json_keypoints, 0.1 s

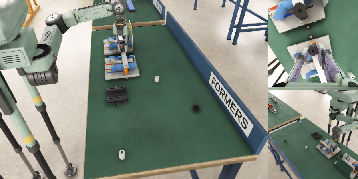R 633 304 95, 0 0 -100, 93 -37 0, 29. Base. Camera 478 -838 687, 14 77 -63, 98 -21 -4
{"arm": {"points": [632.8, 303.7, 215.2, 610.0, 313.0, 95.3, 655.6, 295.0, 95.2]}, "base": [0.0, 0.0, 0.000]}

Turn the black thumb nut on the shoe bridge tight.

{"arm": {"points": [632.5, 304.9, 214.4, 619.0, 322.0, 94.4, 647.1, 289.0, 94.4]}, "base": [0.1, -0.2, 0.000]}
